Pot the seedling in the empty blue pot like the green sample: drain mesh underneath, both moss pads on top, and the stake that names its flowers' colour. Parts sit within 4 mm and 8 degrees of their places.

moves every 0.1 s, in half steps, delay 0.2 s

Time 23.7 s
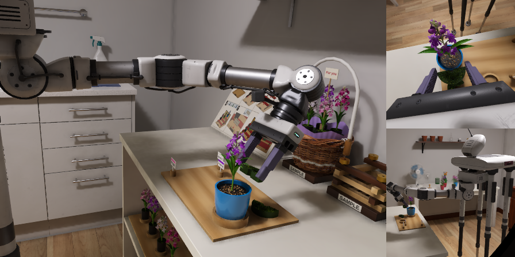C517 R534567409448582476457499590067e485522467

hold
hold
hold
R500500498
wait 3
R491506496
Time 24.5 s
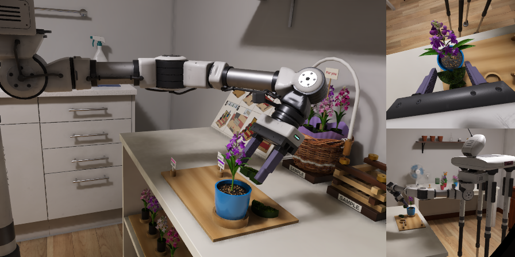C517 R534567408447582477460499592067e486522465

R481510494
R477512491
R479510492
R485512493
R489512496
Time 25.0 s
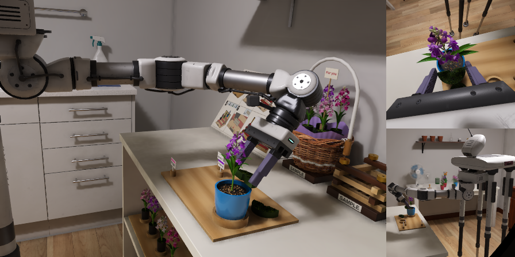C517 R530569407447582478460499592067e485523467

R489508496
R483504494
R483500492
R487500493
R495502497
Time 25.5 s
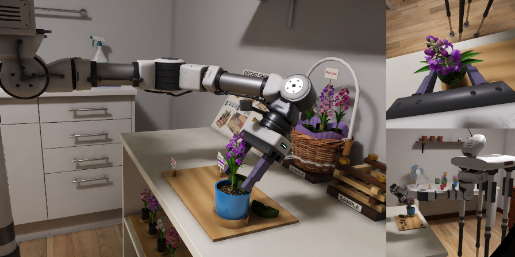C517 R526571406447582478460499592067e484524470

R500506500
R502508502
R500510500500500500511
R500506500
hold
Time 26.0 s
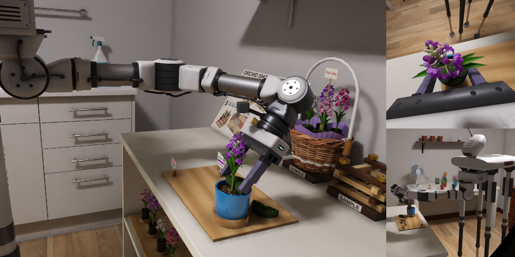C517 R525572405447582477460499592067e484525471

hold
hold
hold
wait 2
R511488504
R524478511500498498500
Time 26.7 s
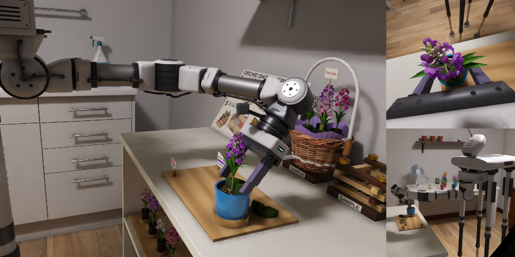C517 R525573405447582477460499592078e484525471

R537480518501486494500
R547492522504472491500
R552508525506452489500
R552522525508440489500
R548528526508434489500e477498552
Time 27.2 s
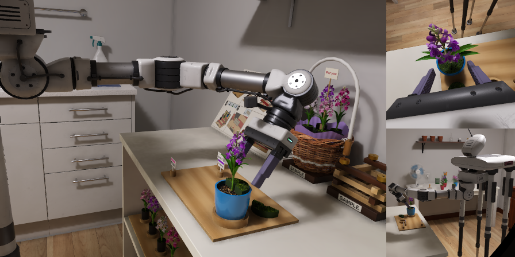C517 R532569408452584473451500587078e484523471

R542526523508432491500e477492550
R539522520510432492500
R535518519511432494504
R531516519511432496500
R527516516511430496500
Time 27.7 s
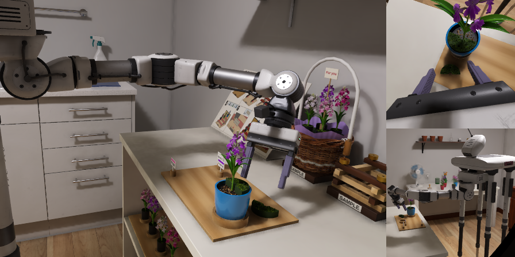C517 R544575414479589460412500547078e478522483

R525516515511432498500
R522512513510432500500
R518512512510432502500
R514510511512430502500
R512508511511430504500
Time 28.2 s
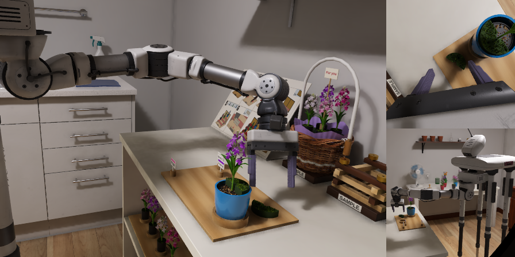C517 R551579418505593465401501487082e474516489

R509506506509432506500
R507506506507432506500
R504504503507432508500
R500502502507430508500
R496502499505430507500
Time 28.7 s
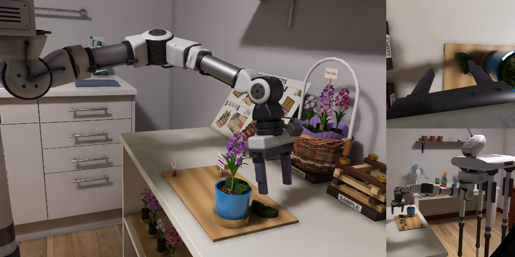C517 R554581421519596481426501432082e474506486

R494502499505430507500
R493502496502430509500
R491500494500430508500e512490472
R489500492501432506500e512504480
R488500489501432504500
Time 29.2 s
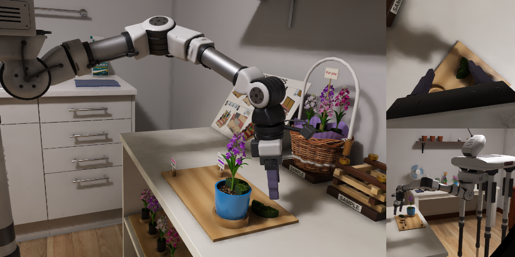C517 R554582420520598497479501402082e476498478

R486502489499432504500
R488502489499432504500
R488502489500434502500e508504481
R491504492500444500500e508516493
R493506494498454500500
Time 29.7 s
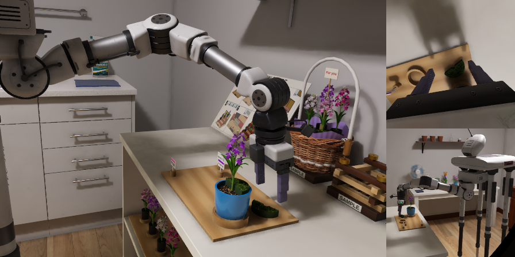C517 R550582418514599507539501408082e478497472

R496506499498466500500
R498504500500478500500
R500502500500490500500
hold
hold
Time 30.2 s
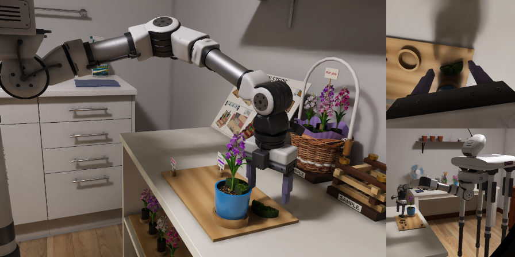C517 R549583417511599511571500429082e480499470

hold
R500518502502498502500
R500534502502496502500
R500540502500496502500
R502534502
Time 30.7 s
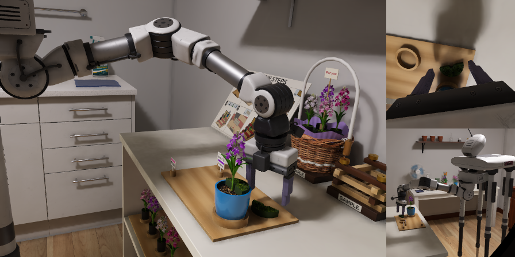C517 R549585417510599511572501431082e480500470

R502520502
hold
hold
R498500500500500500483
hold
R500500500
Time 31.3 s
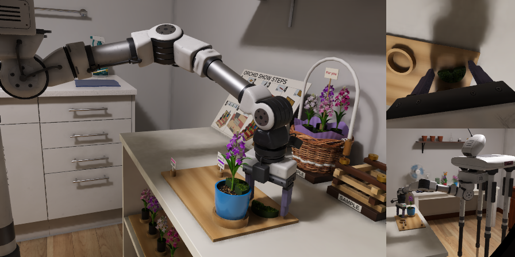C517 R549591417510599511573500432082e481504469

hold
hold
R500500500500500500496
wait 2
R500482500500502500505
R500462500500504500500
R502430500500510500500
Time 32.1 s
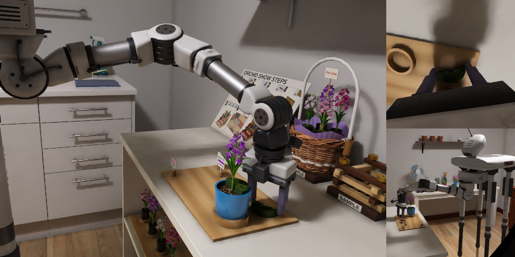C517 R549591417510599511573500432067e481504469

R506404499500516500500
R507384497502518498500e484462507
R506376493502516498500e487480512
R500374490503512496500e493496513
R490378488505508495500e494492507
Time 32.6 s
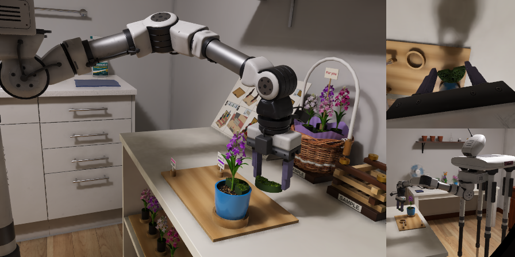C517 R550572417511599510566500425067e478496471

R473384480508506493500e491484504
R453392470508506491500e488470500
R430416461509506488500e487476505
R411442455511504486500e484472507
R399480455511506484500e488484508
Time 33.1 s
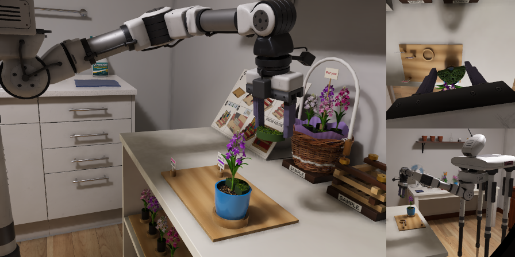C517 R544541412517598514560501420067e476492473

R395514454513510484500e499504506
R404552462513512484500e505516503
R421578469512514482500e508514500
R446598485512518482500e510518500
R473604494510518482500
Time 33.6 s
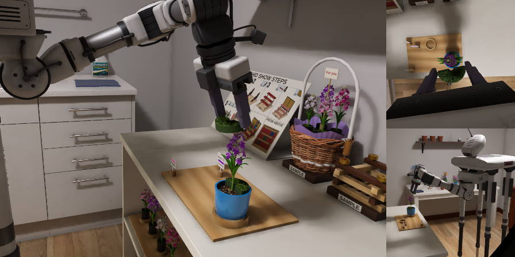C517 R520538401533592522554501416067e474489474

R503592507508514483500
R522574513507512485500
R528548514506508489500
R522530511504504493500
R513514507501502496500
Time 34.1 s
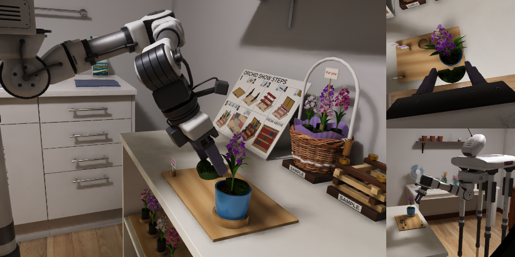C517 R515561400551583524542501409067e477495474

hold
hold
hold
R512506502500500498500
R521514506
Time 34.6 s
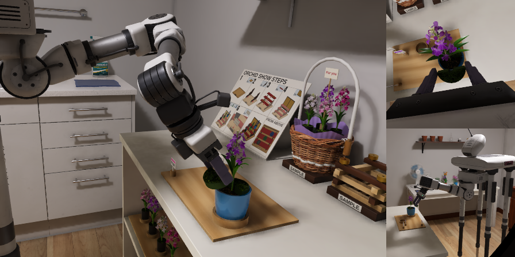C517 R518565402554580524540501408067e477497475

R525520509500500498500
R521522508
R515522507
R509518504
R511512504
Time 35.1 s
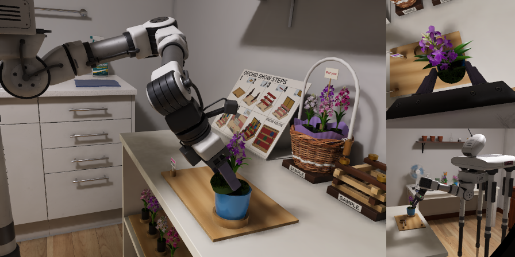C517 R523569404555580525540501408067e478499475

R515502507
R517498508
R511496504
R506500501
hold
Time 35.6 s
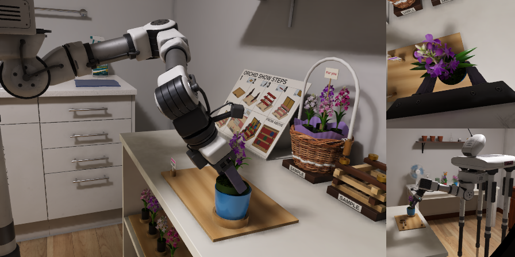C517 R527571405555580525540501408067e478500476

R500504500
R498504500500500500511
hold
hold
hold
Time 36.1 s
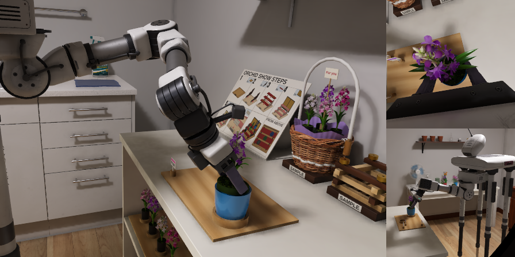C517 R527571405555580525540501408067e478501476

hold
hold
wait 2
R491488496
R477478491
R458478495500500502500
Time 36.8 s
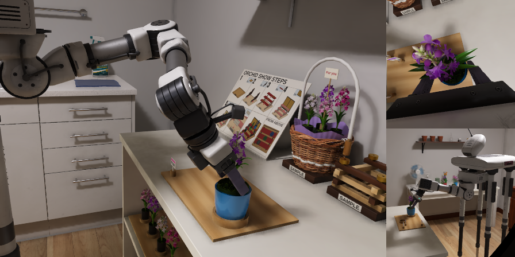C517 R527571405555580525540501408078e478501476

R441488510499502506474
R434504543497504504500
R437518577500508500500
R457522601500508498500
R479520612503506496500e425516605
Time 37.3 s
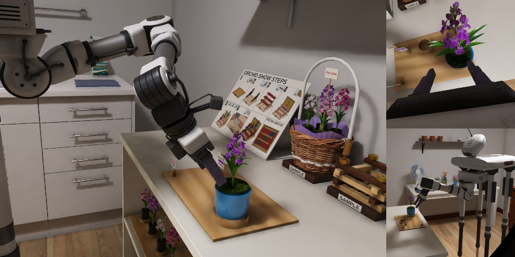C517 R514569410554581523538500408077e475498481

R502518617503502495500e419534606
R517516616502500492500
R528514612502498492500
R533514605504498493500
R535514587504496493500
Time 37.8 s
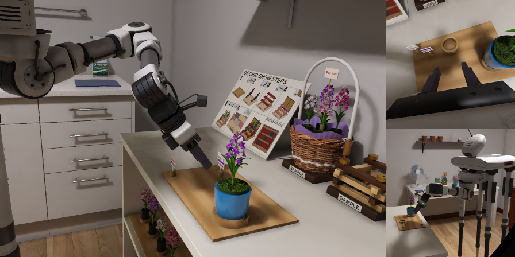C517 R512574439559578522535500406052e455502507

R532516570504494493500
R525516546501492494500e485508511
R519514528501492496500
R510508512
hold
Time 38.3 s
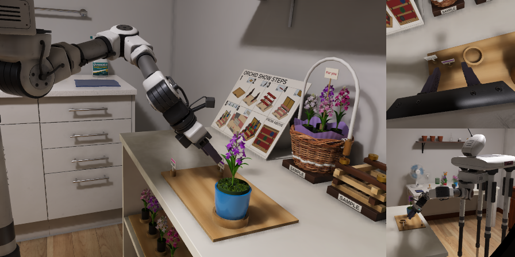C517 R520577458562574527539501408052e443505517

R500500500500500498500
hold
hold
R511514506502500502500
R522530513502498502500
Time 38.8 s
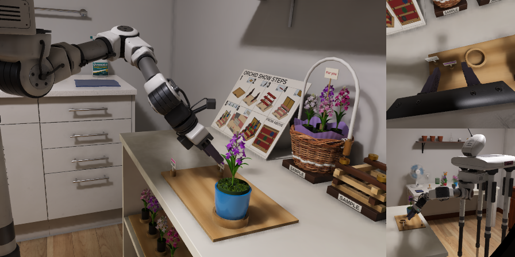C517 R521578459563573528540500408052e443505517

R525536515
R522530513
R513518507
R506506501
hold
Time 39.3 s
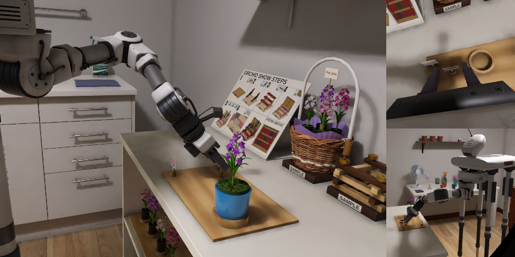C517 R526585462561573529541502409052e445509516

R500498500500500500481
R500500500
hold
hold
hold
hold
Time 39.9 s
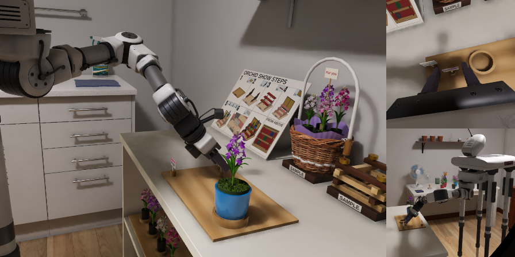C517 R526585462561573529541502409044e445510516

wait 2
R500480500
R497462493e495470497
R485456464500504500500e510466484
R472462427500506502500
R462470398
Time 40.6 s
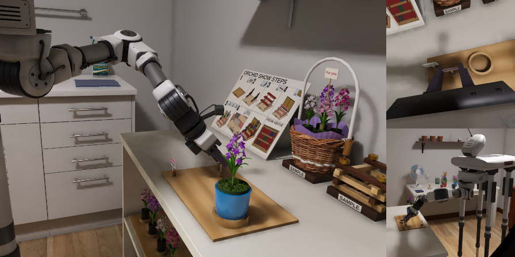C517 R526581461562573529541501409036e445507516

R461474382499502504500
R462474376e585492426
R469470375499500504500e586488412
R480462377499498504500
R494458382499498506500
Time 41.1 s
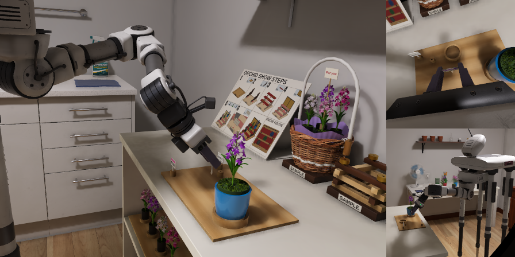C517 R517573436561575526538501408036e459504504

R510462402499498504500
R526470426
R535484458500498498500
R534498483501498496500
R523504497
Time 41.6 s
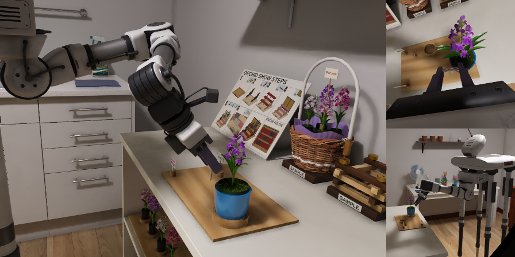C517 R516564408558577527540502408036e476501481

R508502500
hold
hold
hold
R505498495498500500500
R511496488
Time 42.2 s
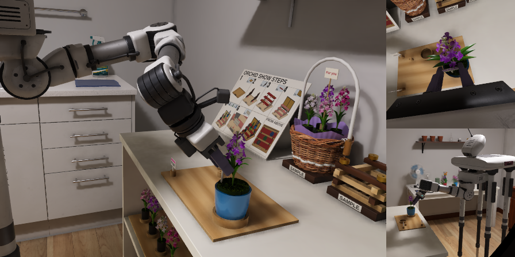C517 R521563406559576528540502409036e477502478

R511498486498500502500
R506502489
R503508495
R500512498
R496514499
